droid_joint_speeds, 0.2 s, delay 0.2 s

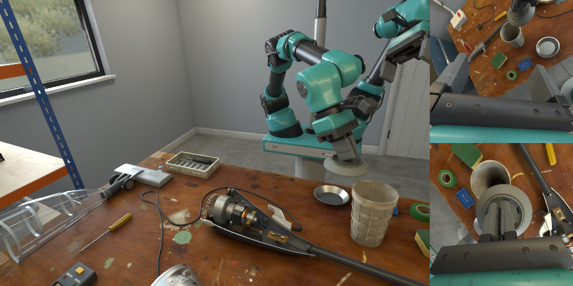R joints -36 55 59 0 51 147, 720 201 241, 20 47 -86, 92 -40 0, 5. L joints -12 -6 122 -45 23 166, 525 298 409, 75 -11 -66, -56 -64 -53, 94. Camera 1312 214 540, -76 -50 -41, -51 85 -11

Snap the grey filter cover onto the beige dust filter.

[-0.12, 0.28, -0.35, -0.04, 0.07, 0.14, 1.00, 0.00, 0.00, 0.00, 0.00, 0.00, 0.00, 0.00]
